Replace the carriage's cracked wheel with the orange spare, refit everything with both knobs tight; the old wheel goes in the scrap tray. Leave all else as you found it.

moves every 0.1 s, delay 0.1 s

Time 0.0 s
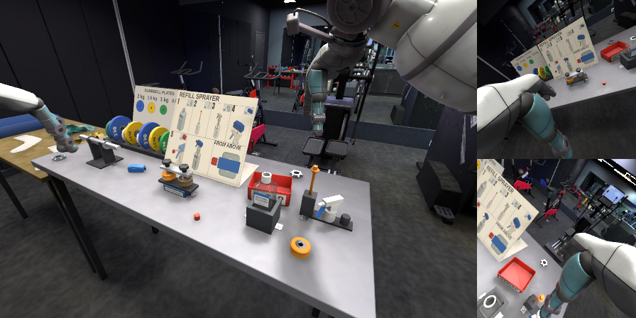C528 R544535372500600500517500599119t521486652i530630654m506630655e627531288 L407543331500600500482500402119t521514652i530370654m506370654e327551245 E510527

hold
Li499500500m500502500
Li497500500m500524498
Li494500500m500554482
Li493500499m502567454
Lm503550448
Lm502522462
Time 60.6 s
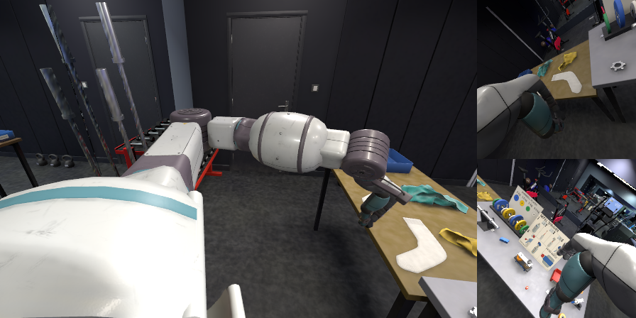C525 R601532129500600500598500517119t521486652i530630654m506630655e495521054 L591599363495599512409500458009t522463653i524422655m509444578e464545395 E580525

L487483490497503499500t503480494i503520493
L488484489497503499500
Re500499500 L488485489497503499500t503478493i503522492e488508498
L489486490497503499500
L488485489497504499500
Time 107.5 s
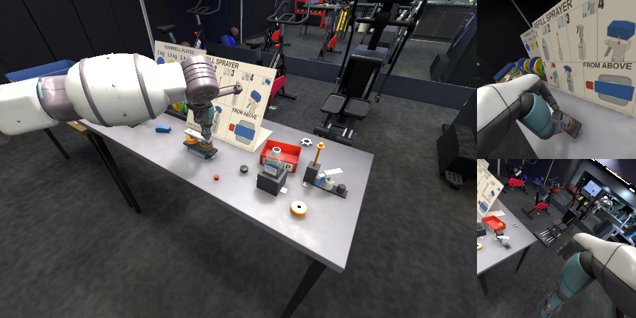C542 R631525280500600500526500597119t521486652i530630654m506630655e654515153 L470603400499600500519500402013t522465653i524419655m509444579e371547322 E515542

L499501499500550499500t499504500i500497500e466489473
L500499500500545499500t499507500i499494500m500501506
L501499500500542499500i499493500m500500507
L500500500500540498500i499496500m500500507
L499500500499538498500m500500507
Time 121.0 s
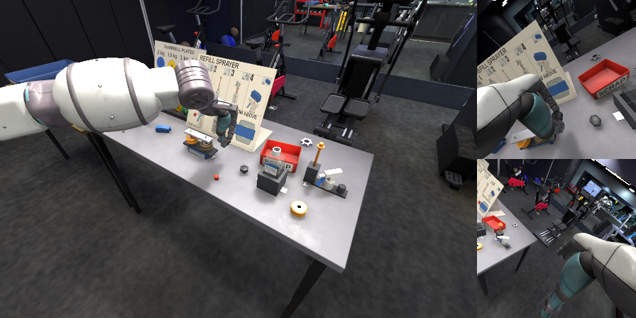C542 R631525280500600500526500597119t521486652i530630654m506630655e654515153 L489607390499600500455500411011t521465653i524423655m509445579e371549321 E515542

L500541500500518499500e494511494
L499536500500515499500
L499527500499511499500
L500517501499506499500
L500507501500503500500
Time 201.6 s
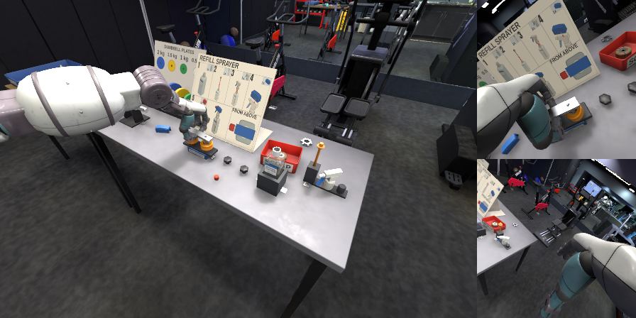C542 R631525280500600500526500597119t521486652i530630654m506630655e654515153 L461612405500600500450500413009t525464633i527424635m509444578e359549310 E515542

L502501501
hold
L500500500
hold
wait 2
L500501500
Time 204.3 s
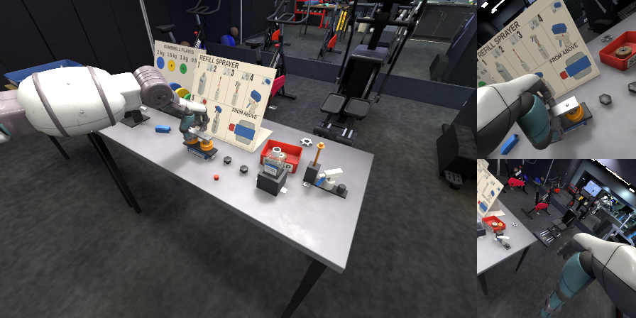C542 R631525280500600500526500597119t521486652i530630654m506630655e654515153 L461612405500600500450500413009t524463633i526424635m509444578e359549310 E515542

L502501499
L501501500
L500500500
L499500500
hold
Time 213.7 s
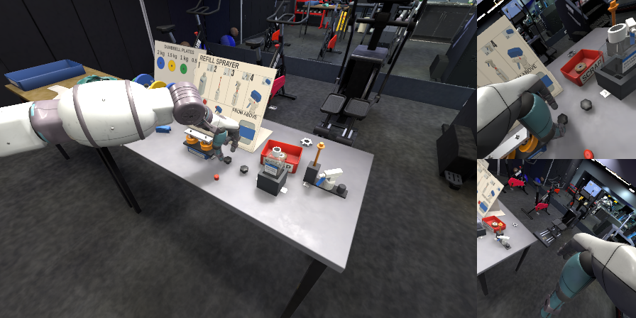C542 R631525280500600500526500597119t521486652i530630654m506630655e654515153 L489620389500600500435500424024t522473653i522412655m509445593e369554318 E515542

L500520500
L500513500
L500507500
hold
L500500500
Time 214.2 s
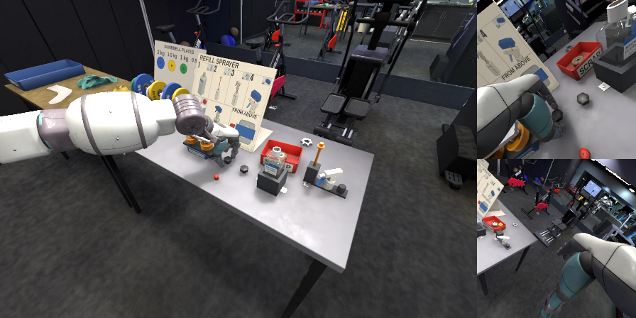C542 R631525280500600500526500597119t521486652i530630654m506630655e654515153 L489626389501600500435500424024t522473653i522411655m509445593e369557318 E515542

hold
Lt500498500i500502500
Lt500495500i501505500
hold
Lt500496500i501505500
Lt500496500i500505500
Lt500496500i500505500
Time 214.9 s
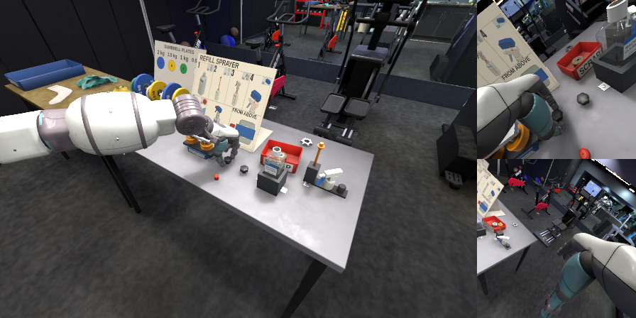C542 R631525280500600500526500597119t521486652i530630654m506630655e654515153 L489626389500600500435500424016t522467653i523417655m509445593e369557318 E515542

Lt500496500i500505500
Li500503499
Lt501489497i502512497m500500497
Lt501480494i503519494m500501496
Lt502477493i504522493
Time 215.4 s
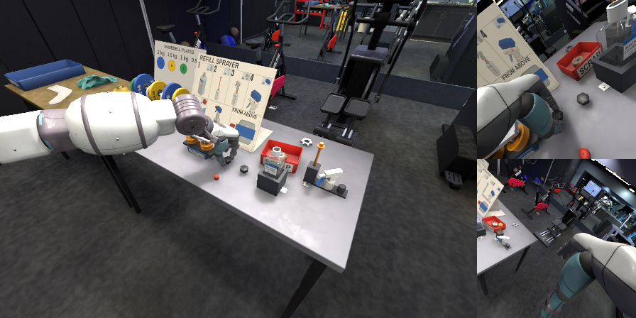C542 R631525280500600500526500597119t521486652i530630654m506630655e654515153 L489626389500600500435500424011t522464653i523421655m509445590e369557318 E515542

Lt502477493i504523493m500500496
Li504523492m500500496
Lm500500496
Lm500500496
L500498500
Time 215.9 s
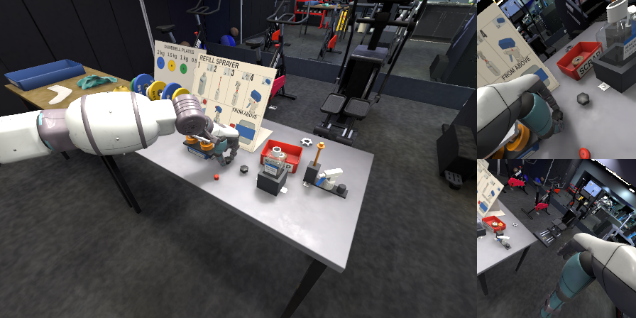C542 R631525280500600500526500597119t521486652i530630654m506630655e654515153 L489626389500600500435500424010t521464653i524422655m509446584e369557318 E515542

L500489500m500500496
L500478500
L500463500t504477493m500499497
L500452499e498480501
L497445501500497500500e496476500
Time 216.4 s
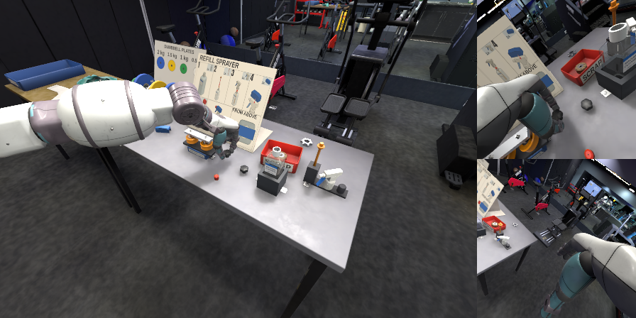C542 R631525280500600500526500597119t521486652i530630654m506630655e654515153 L488612389501600500435501424011t521464653i524422655m509445580e368552318 E515542

L492448504500494500500e497477500
L484461508499489500500
L478475512499484500500
L474489514500481501500
L474496514500480501500
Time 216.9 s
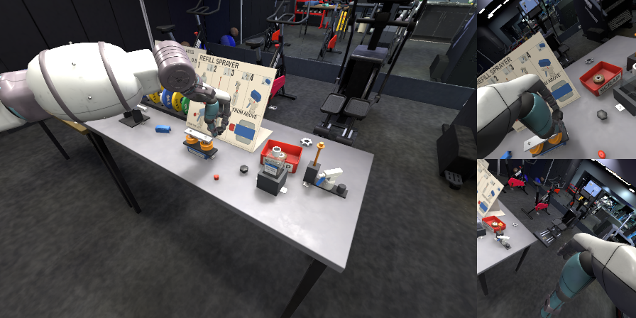C542 R631525280500600500526500597119t521486652i530630654m506630655e654515153 L481595393501600500450500414011t521464653i524422655m509445580e366545317 E515542

L475500513500481500500
L477501512500482500500
L482504510500486501500
L489506507501491501500
L495506503
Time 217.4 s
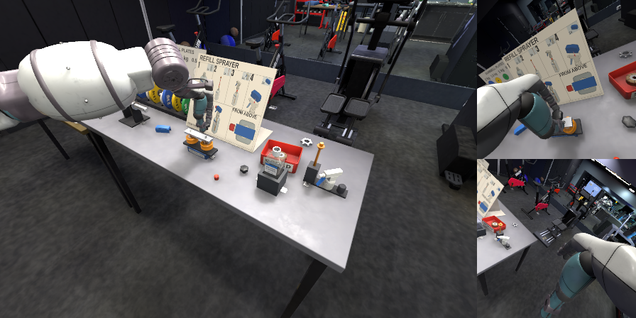C542 R631524280500600500526500597119t521486652i530630654m506630655e654515153 L470595399501600500478500402011t521464653i524422655m509445580e364546315 E515542

L498503501500499500500
hold
hold
L501507500t505477493m500499499
L501513500e500501500
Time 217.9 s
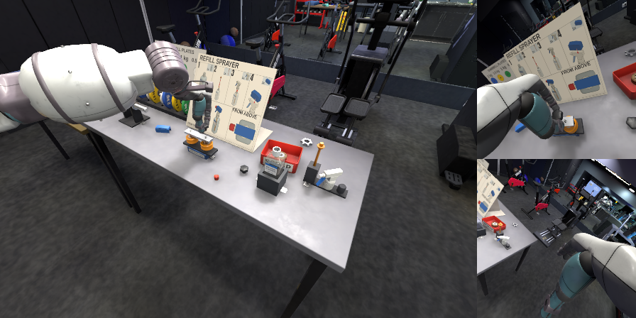C542 R631524280500600500526500597119t521486652i530630654m506630655e654515153 L469596400501600500479500402011t521464653i524422655m509445580e363546315 E515542

L500516500
L499511501
L499507500
L500502500
hold
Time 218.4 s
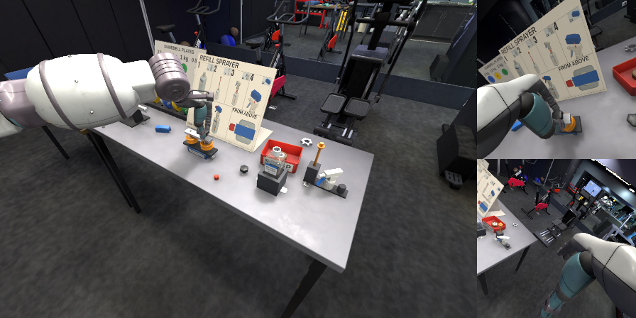C542 R631524280500600500526500597119t521486652i530630654m506630655e654515153 L469602400501600500479500402011t523464653i524422655m509444579e363547315 E515542

hold
L500501500500504500500
L501504500500511500500
L500506501500517500500
L500505501500519500500
L500505500500520500500
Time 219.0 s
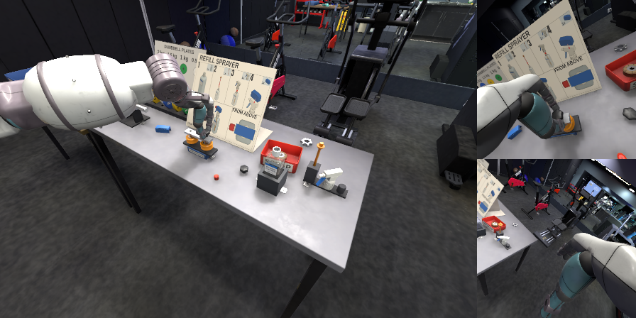C542 R631524280500600500526500597119t521486652i530630654m506630655e654515153 L469603400500600500463500407011t524464653i524422655m509444579e362548313 E515542

L500505500500520500500
L499504501499522500500
L499503500499527500500
L499503500499530500500
L499503500500532500500
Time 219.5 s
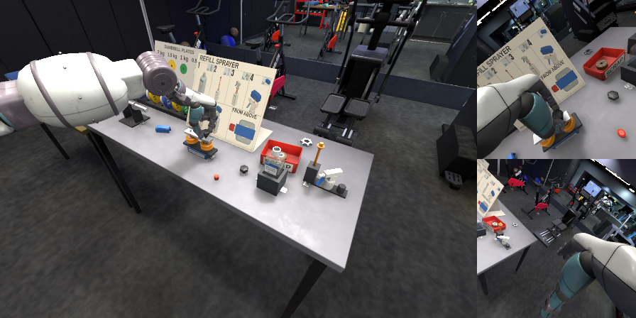C542 R631525280500600500526500597119t521486652i530630654m506630655e654515153 L470603400500600500429500430011t524464653i524422655m509444579e361548312 E515542

L500503501500525500500
L500503501499513499500
hold
L500501499499501500500
hold
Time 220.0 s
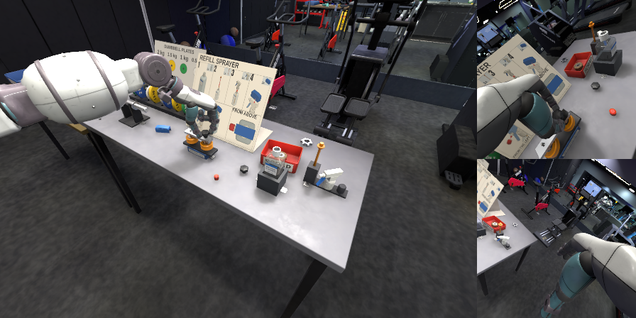C542 R631524280500600500526500597119t521486652i530630654m506630655e654515153 L469603400500600500412500452011t523464653i524422655m509444579e362550313 E515542

hold
L500498499
L500497499
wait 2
L501498499500515500500
L501499499500531500500e515514511
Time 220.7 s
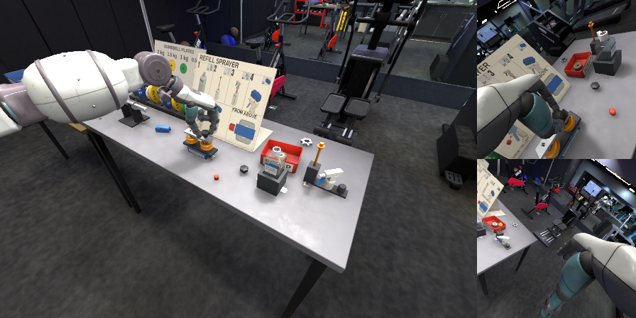C542 R631524280500600500526500597119t521486652i530630654m506630655e654515153 L469603400500600500411500454011t523464653i524422655m509444579e363550314 E515542

L500502500500541500500
L500502501499545500500
L500501501499538500500t502476493i503521493
L501501500499521500500
hold
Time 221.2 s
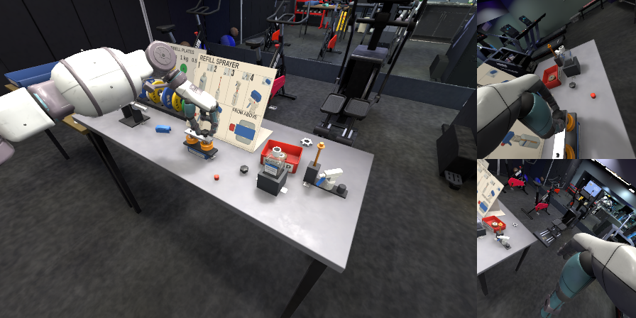C542 R631525280500600500526500597119t521486652i530630654m506630655e654515153 L470603400501600500402501519011t523464653i524422655m509444579e375556323 E515542

hold
hold
Lt501488497i501511497
Lt501500500i500501500
Lt500501500i500499500
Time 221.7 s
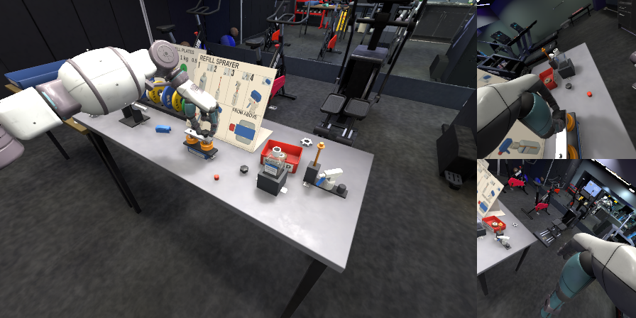C542 R631525280500600500526500597119t521486652i530630654m506630655e654515153 L470603400501600500402501520011t522464653i524421655m509444579e376556323 E515542

hold
Lt500501500
Li500499500
Lt501505500i500496500m500500501
Lt500508499i498491499m500501506
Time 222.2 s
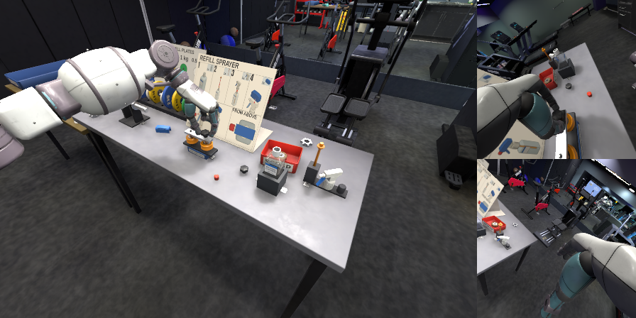C542 R631525280500600500526500597119t521486652i530630654m506630655e654515153 L470603400501600500402501520015t522467654i524419655m509444579e376556323 E515542

Lt499506500i498493500m500500507
Lt499503500m500500507
Lt499500500m500500507
Lm500501506
L494501497500498501500m500500503
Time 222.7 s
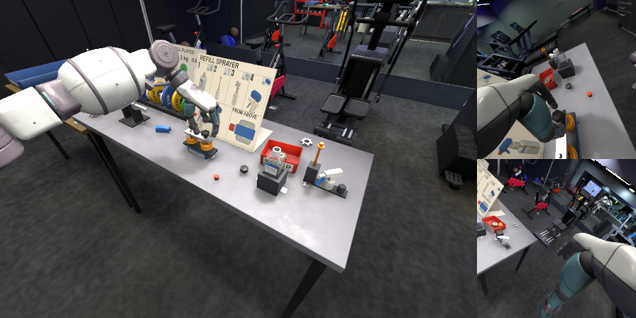C542 R631525280500600500526500597119t521486652i530630654m506630655e654515153 L470603400501600499402501520025t522473653i522411655m509445589e376556323 E515542

L484501492501496501500m500500502
L478500490501495500500m500500502
L479499491500494500500
L481500497500494500500i500506499m500501501
L483500504500494500500i500507499
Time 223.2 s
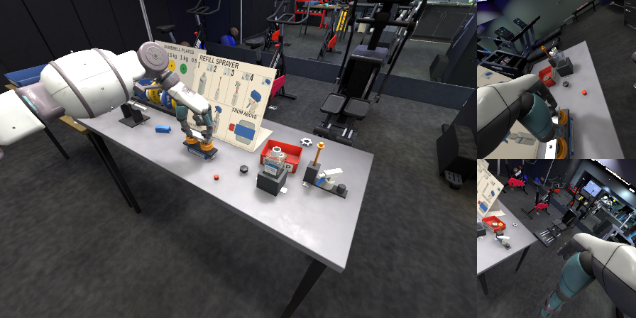C542 R631525280500600500526500597119t521486652i530630654m506630655e654515154 L462603396499600500401499513027t522473653i523406656m509445592e367556317 E515542

L486501510500493500500i499508498
L491500515500493500500
L499500517500493500500
L506500515500493500500
L511501511500493500500i498496501
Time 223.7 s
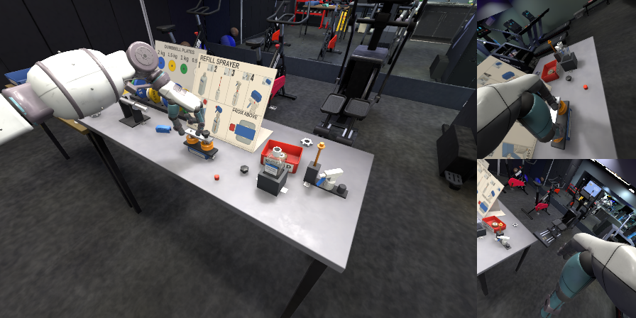C542 R631525280500600500526500597119t521486652i530630654m506630655e654515153 L457603401499600500400499502021t521473653i523418653m509446592e367556317 E515542

L516501507500494500500i498494501
L518501501500494500500i498491502e503497503
L520501493500494500500i497488502
L518501485500494500500i497486502
L514501478500495500500i497488501
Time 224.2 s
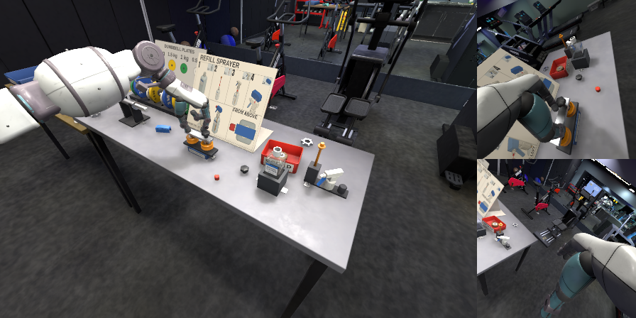C542 R631524280500600500526500597119t521486652i530630654m506630655e654515153 L463602403500600500401500489023t521473653i522413655m509446592e368554317 E515542

L505501476500495500500
L496501480500495500500i499500500
L490501486500495500500i499503500
L486501492500494500500i499504500
L484501497500494500500i500507500
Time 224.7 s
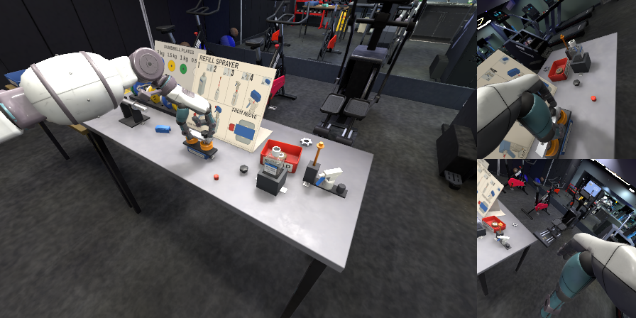C542 R631524280500600500526500597119t521486652i530630654m506630655e654515153 L464603394500600500402500480028t521473653i521403655m509446592e360554311 E515542

L483501504500494500500i500510499
L484501511500493500500i500511499
L488501518500492500500i498508498
L497501519500492500500
L506501516500493500500i498500500e507497508
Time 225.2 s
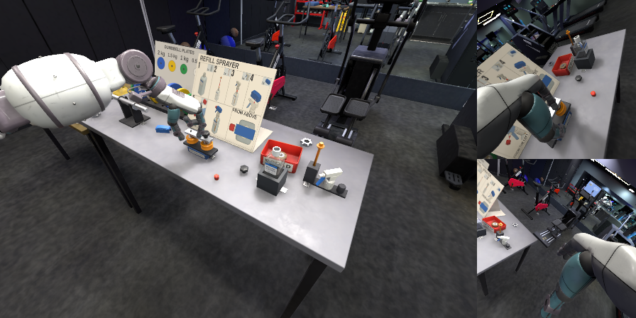C542 R631524280500600500526500597119t521486652i530630654m506630655e654515153 L457603397500600500405500470022t521473653i523416654m509446592e358554309 E515542

L512500511500494500500i498497501
L516500506500494500500i497494501
L519500500500494500500i497491501
L521500493500494500500i497488501
L519500485500495500500i497489501
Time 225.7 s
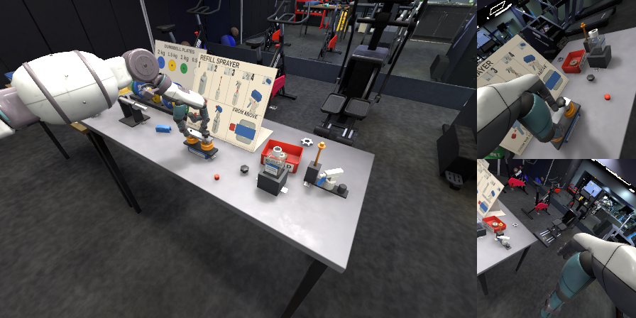C542 R631524280500600500526500597119t521486652i530630654m506630655e655515153 L462602401500600500409500458022t521473653i523416654m509446592e361552311 E515542

L515501478500495501500i498496500
L506501482500496501500
Li499503500
Li499504500
Li499506500
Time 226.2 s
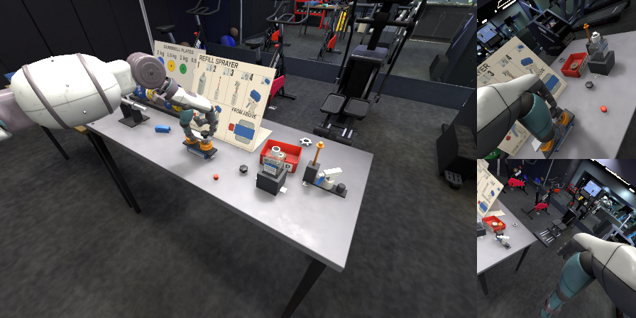C542 R631524280500600500526500597119t521486652i530630654m506630655e654515154 L467602395499600500412500452027t521473653i521405655m509446592e359552310 E515542

Li499507499
L498501496500497500500i500508499
L494501489500491500500i500508499
L490501486500487500500i500508499
L485501489500485500500i500509499
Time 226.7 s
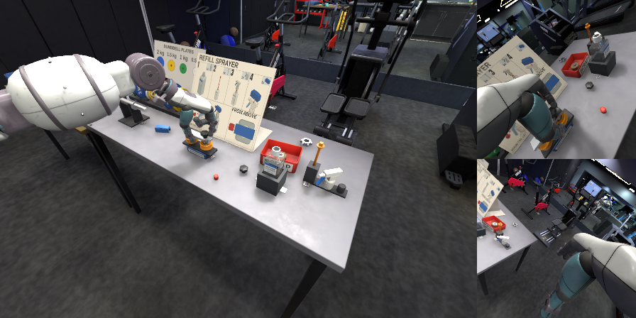C542 R631524280500600500526500597119t521486652i530630654m506630655e654515153 L467602393500600500415500448026t521473653i521407655m509446592e357552308 E515542

L483501496500485500500
L483501504500485500500i499504499
L488501509500485500500i499500499e496494496
L495501512500485500500i499498500
L502500513500486501500i498496500
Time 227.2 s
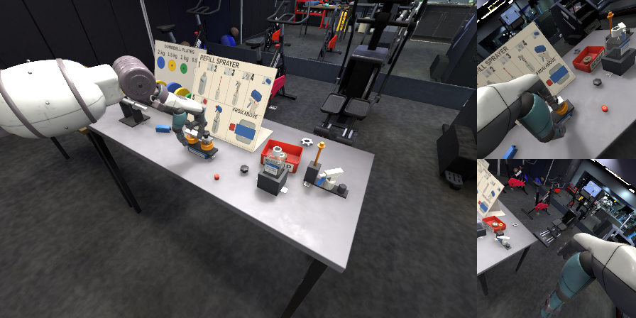C542 R631524280500600500526500597119t521486652i530630654m506630655e654515153 L460603392500600500432500426021t521473653i523417654m509446592e352550303 E515542

L508501512500486501500i498495501
L514501510500486500500i498493501
L520501506501486500500i497491501
L519500502501489500500i498493501
L513500499
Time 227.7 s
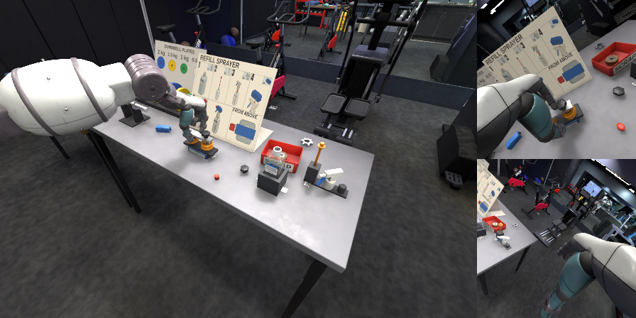C542 R631524280500600500526500597119t521486652i530630654m506630655e654515153 L465603397500600500453500412025t521473653i522409655m509446592e358551309 E515542

hold
Li499502500
hold
L501501499499499500500i499504499
L503501498499497500500i500505499
